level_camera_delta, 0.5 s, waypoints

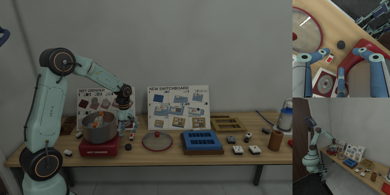R -144 597 882, -1 100 -1, -100 -1 -2, 67, tips 0 -42 146, 36 21 147, -36 20 147. Base. Camera 724, -2 41 91, 100 5 0

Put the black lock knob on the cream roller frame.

R500559499500500499501t500500500i501500500m500501500 B500500500
